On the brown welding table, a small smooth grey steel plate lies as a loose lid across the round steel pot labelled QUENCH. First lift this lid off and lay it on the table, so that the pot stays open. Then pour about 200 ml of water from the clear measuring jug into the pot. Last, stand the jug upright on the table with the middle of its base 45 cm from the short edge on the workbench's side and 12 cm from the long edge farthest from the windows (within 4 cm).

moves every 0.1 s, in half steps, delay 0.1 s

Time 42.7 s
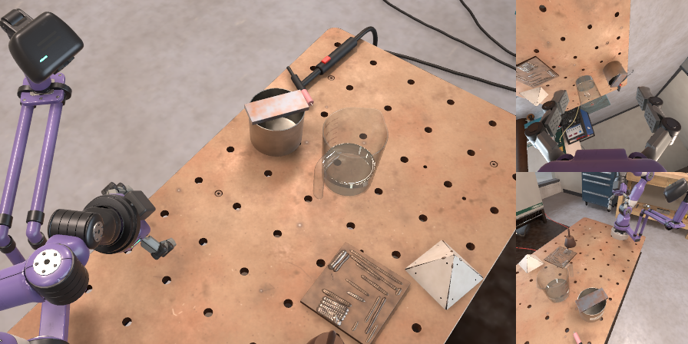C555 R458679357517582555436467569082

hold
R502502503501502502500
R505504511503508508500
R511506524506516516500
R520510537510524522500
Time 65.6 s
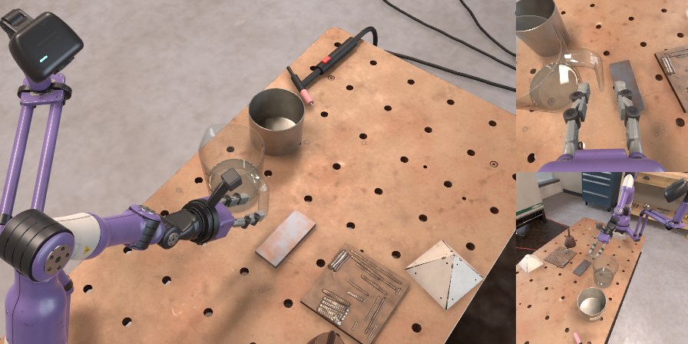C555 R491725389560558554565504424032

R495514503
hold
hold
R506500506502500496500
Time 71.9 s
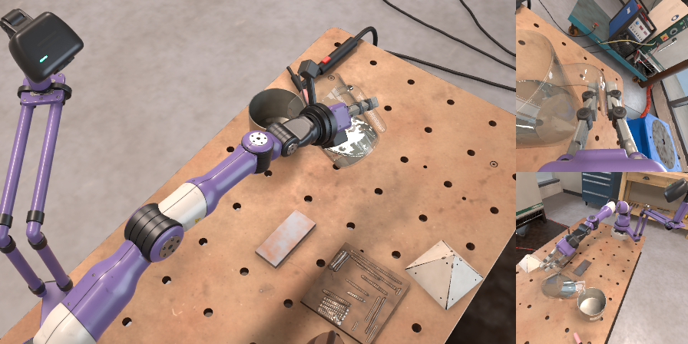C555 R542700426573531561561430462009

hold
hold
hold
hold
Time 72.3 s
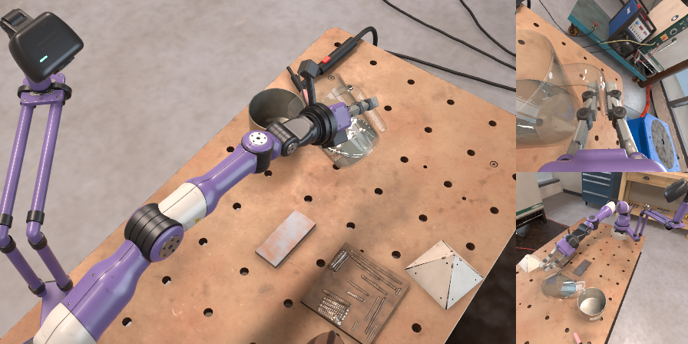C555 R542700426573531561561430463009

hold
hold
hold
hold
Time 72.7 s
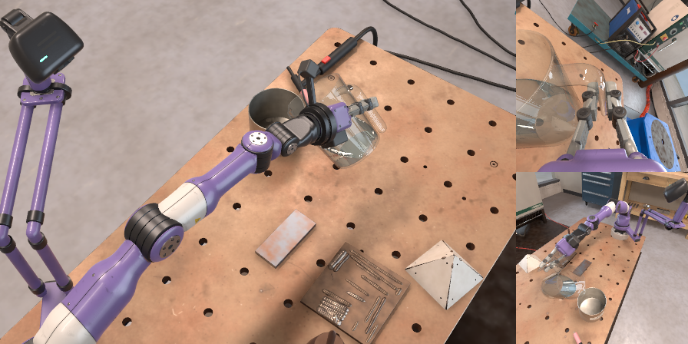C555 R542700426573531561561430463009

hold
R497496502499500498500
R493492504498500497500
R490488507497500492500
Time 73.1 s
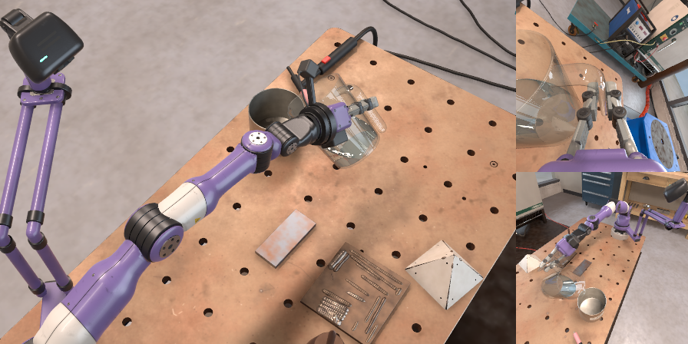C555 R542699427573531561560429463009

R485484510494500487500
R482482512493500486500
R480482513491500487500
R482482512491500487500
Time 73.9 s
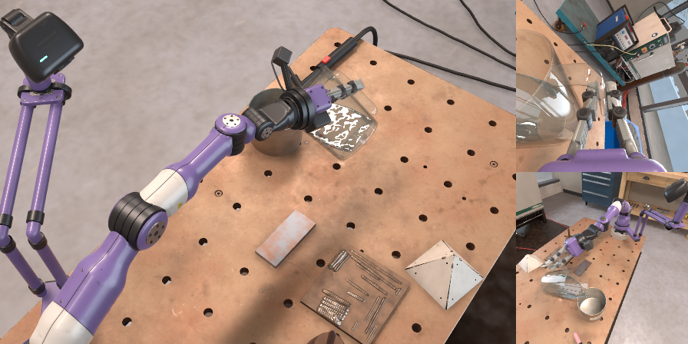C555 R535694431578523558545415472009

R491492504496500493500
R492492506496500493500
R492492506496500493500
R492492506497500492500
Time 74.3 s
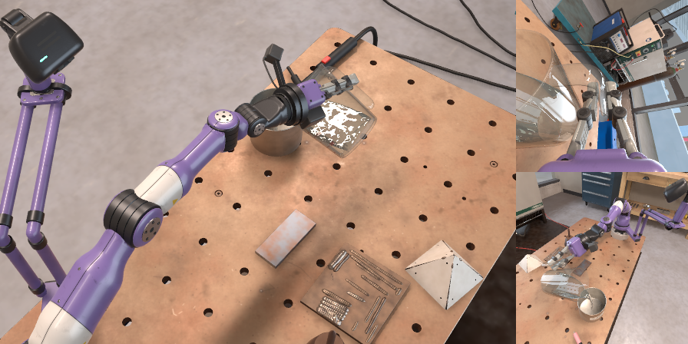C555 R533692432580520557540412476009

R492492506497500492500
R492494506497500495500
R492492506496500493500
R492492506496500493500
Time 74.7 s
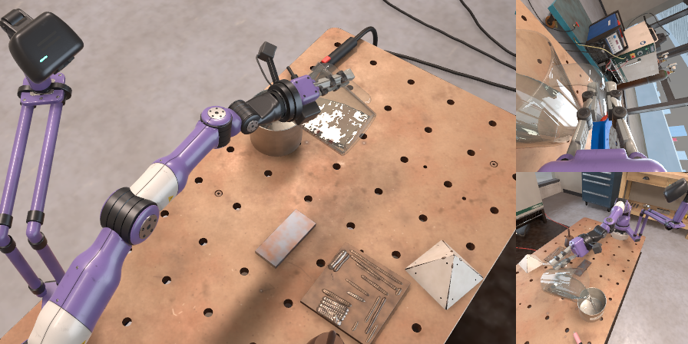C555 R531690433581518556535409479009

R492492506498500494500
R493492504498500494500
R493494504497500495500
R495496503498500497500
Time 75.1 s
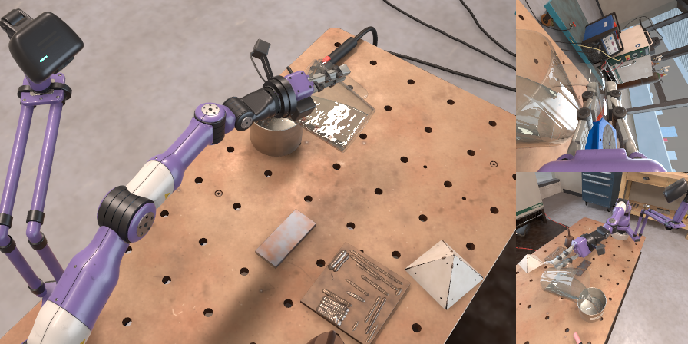C555 R530689435582515556530407481009

hold
R498496501499500498500
R497496502498500497500
hold
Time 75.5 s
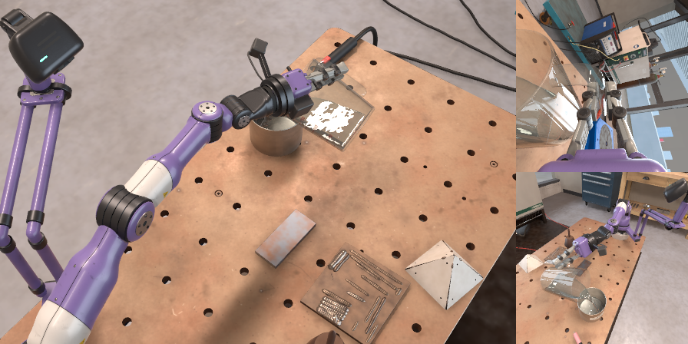C555 R529688435582515555528406483009

R498498501
R497496502499500498500
hold
hold
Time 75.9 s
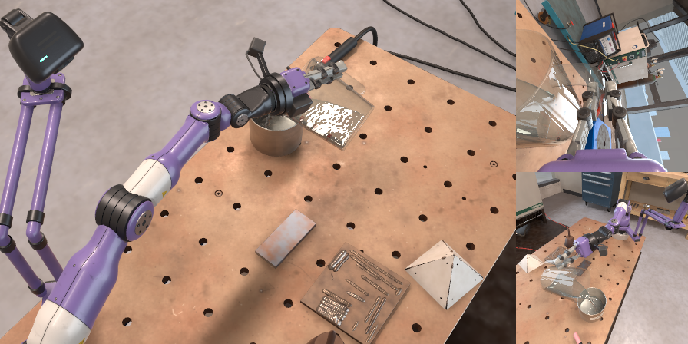C555 R528688435582514555527405484009

R502500499
R508506494503500505500
R515510490508500512500
R522516485512500518500
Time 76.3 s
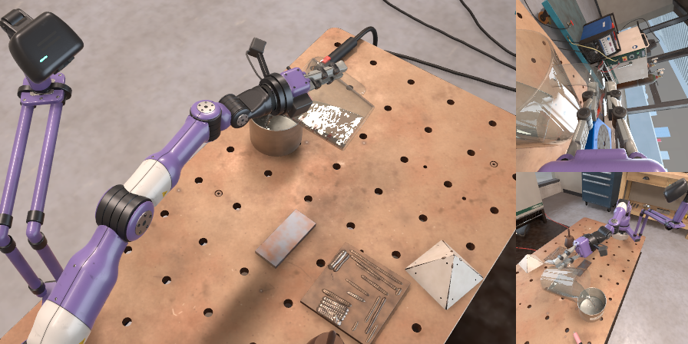C555 R529689435582515555528406483009

R528520481515500522500
R532524479514500524500
R531526482514500524500
R528520484515500522500
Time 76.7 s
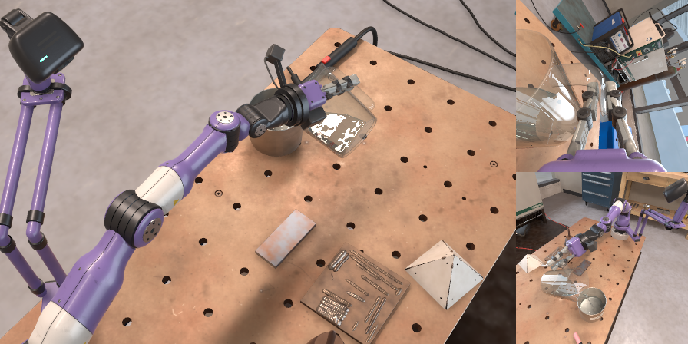C555 R535693431579522557544414473009

R520516487511500517500
R513508491505500511500
R507504496
R502502499501502502500
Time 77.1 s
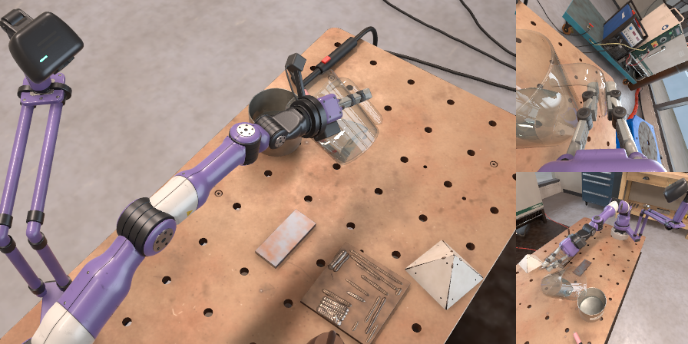C555 R540697428575528560554423467009

hold
hold
hold
hold
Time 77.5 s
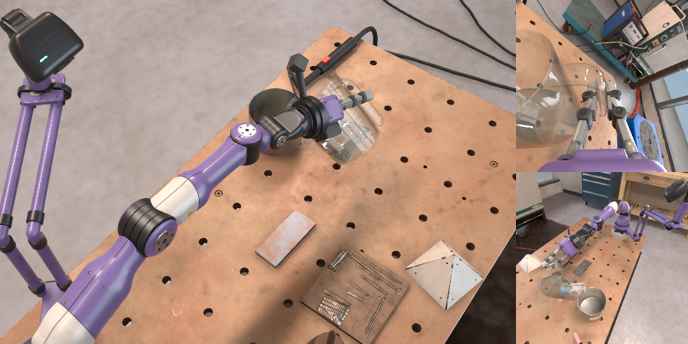C555 R540697428576528559555423466009

hold
hold
hold
hold
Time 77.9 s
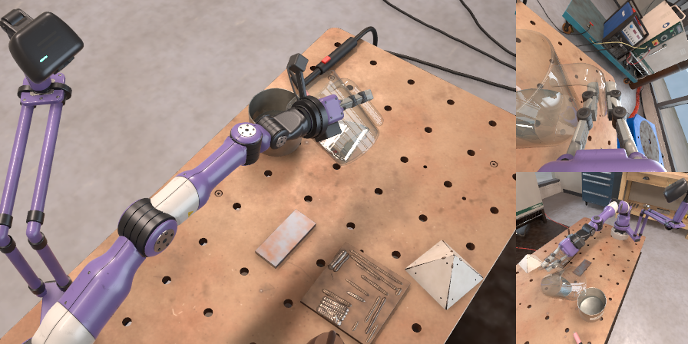C555 R540697428576528559555423466009

hold
R498498497502498503500
R497498492504496509500
R494498484506494516500
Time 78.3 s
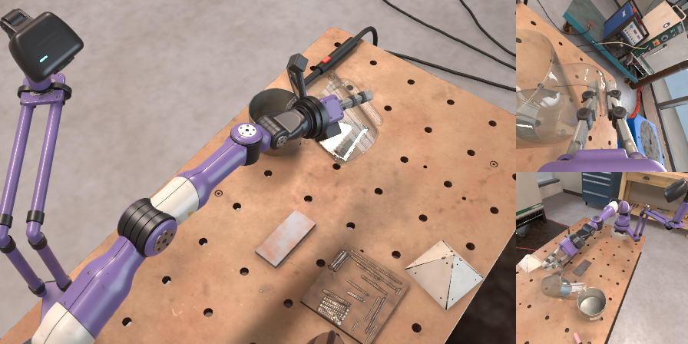C555 R540697428575528560556424466009

R493498478506492520500
R490498475510490525500
R485502471510490529500
R482504469511490531500
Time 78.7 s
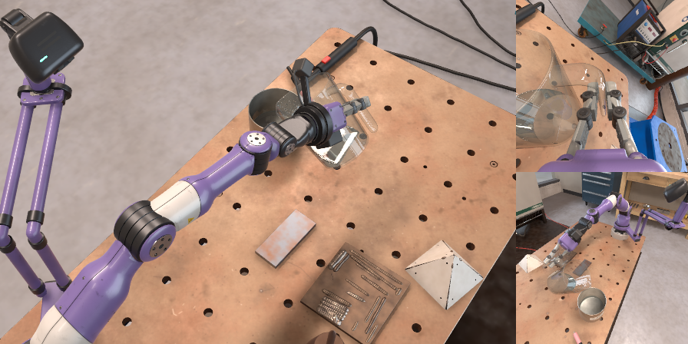C555 R538697424566536566569436466009

R478506471511488531500
R475510473511488531500
R470512474514488532500
R469516475514488532500
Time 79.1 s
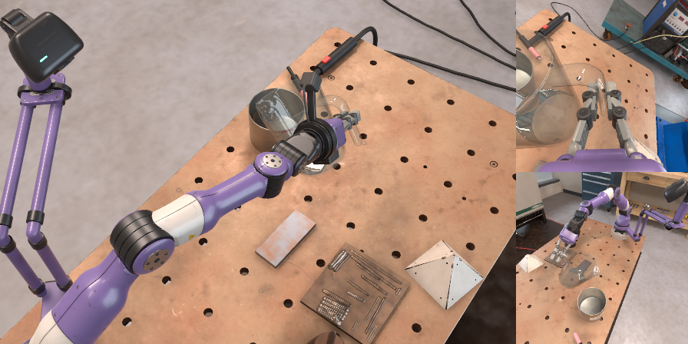C555 R533699417550544575584457468009

R464518476511486531500
R458520477511484531500
R453524476512484528500
R443530473511480527500
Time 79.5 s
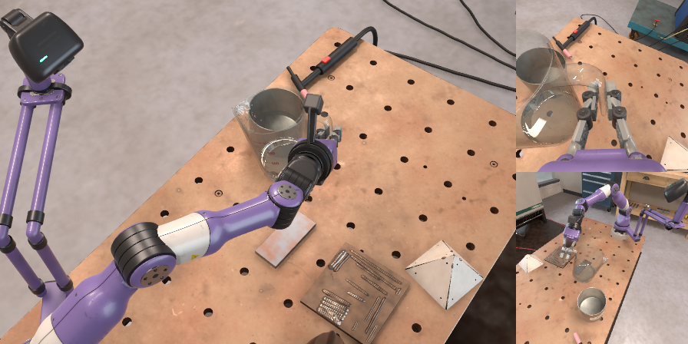C555 R525702412531545583595481475009

R435536471507476524500
R428540469503472519500
R420542467503470515500
R414544466502468511500
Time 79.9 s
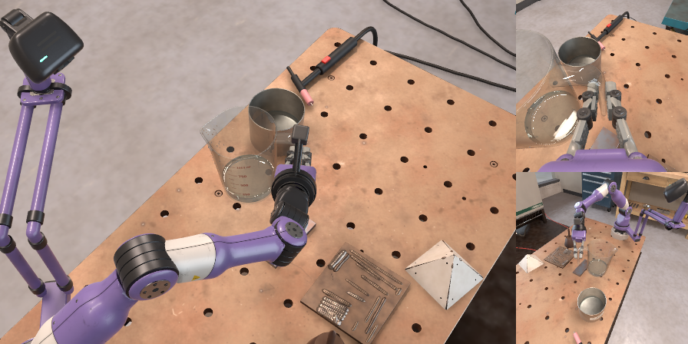C555 R511710405509544589600498491009

R417544469503470508500
R426546475502474506500
R439544481499480506500
R461540488499486506500
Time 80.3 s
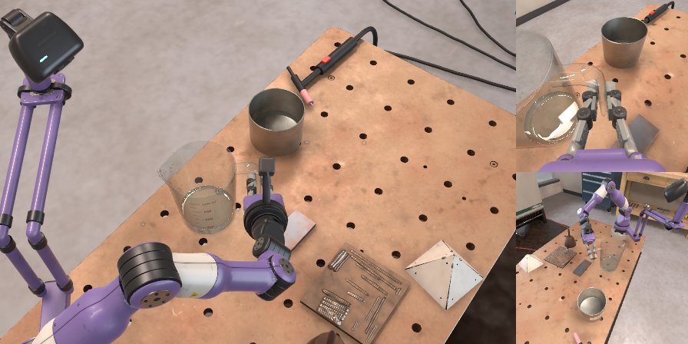C555 R493720399488542590599503512009

R477534494501492504500
R489526498
R497518499
R499510498
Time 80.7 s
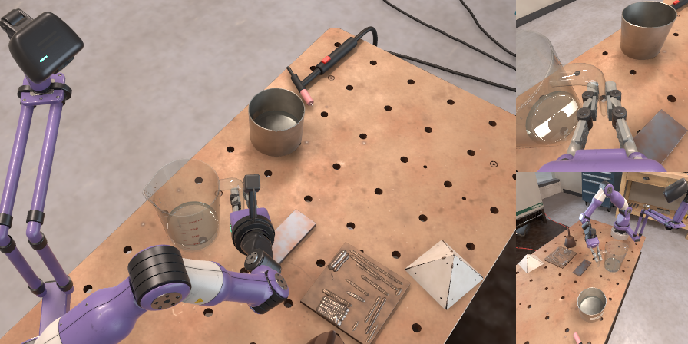C555 R487727397481542589598504519009

R499504498
R500502500
hold
hold
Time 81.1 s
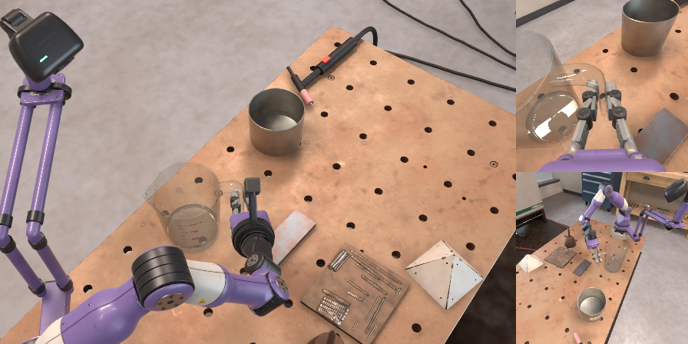C555 R487729397481542589598505519009

R500502500500500500523
hold
hold
hold
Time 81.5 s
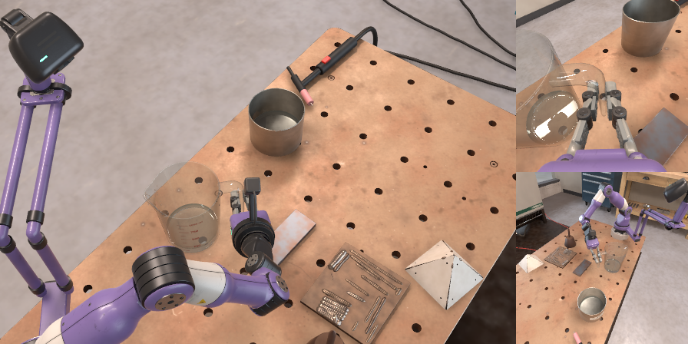C555 R487729397481542589598505519011

hold
hold
hold
R501498494
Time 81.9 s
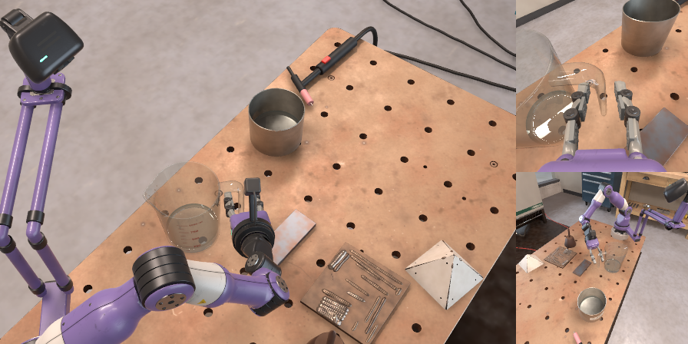C555 R487729397481542589598505519032

R503494486
R507492474
R509488463
R509482453
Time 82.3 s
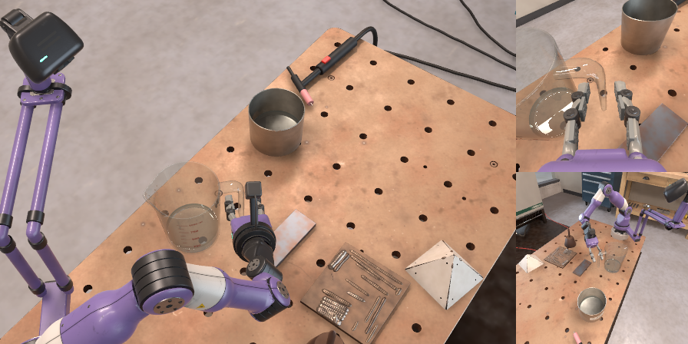C555 R488728394481542589598505519032

R509476446499502503540
R508466440501504504540
R505458436502506503540
R499454438502508503540
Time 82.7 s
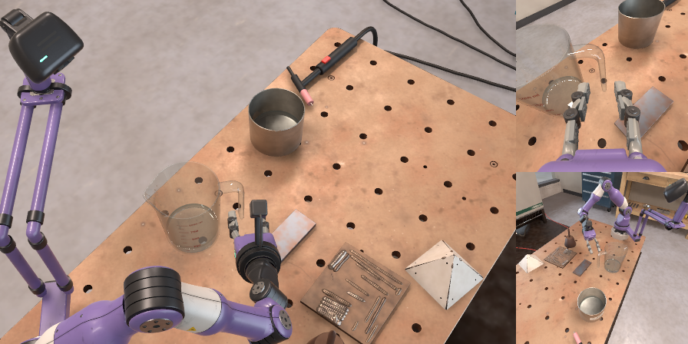C555 R490722382482542589598506517032

R496456445502508506540
R496468459501506504539
R498482475501502502500
R498490489501500502500
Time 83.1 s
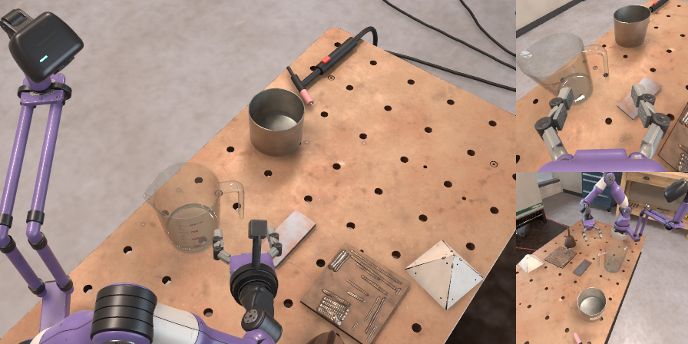C555 R490714370487540591599509511072

hold
hold
hold
hold
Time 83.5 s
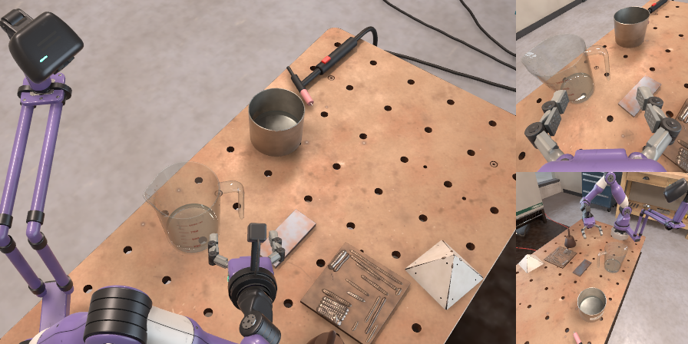C555 R489712368486540591599509511082

hold
hold
hold
hold
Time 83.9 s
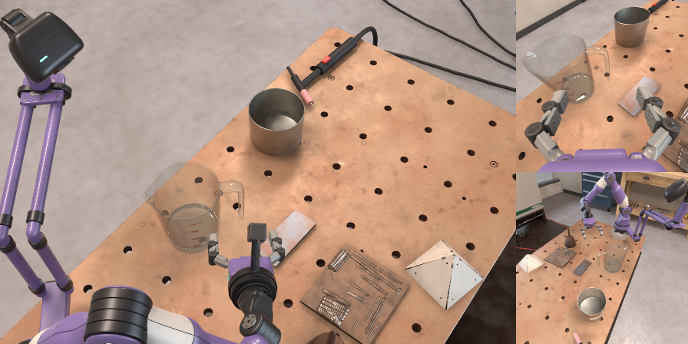C555 R489712368486540591599509511082

hold
hold
hold
hold
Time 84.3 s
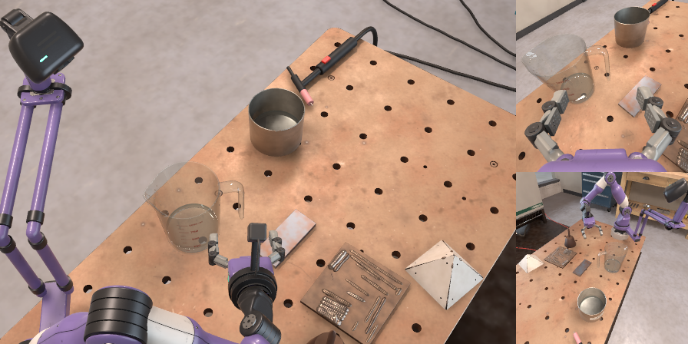C555 R489712368486540591599509511082

hold
hold
hold
hold
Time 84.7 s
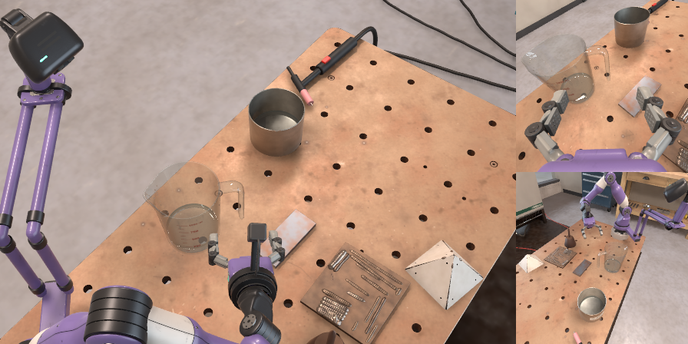C555 R489712368486540591599509511082

hold
hold
hold
hold
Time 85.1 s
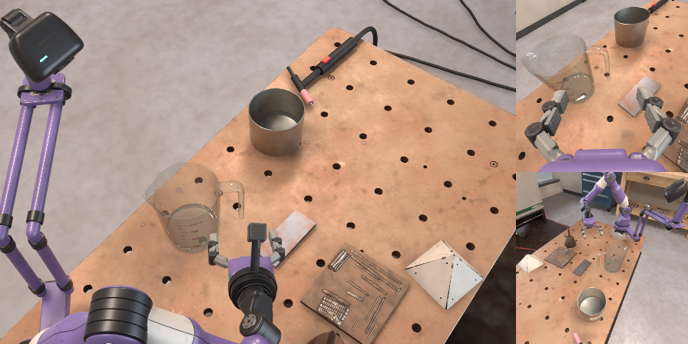C555 R489712368486540591599509511082

done
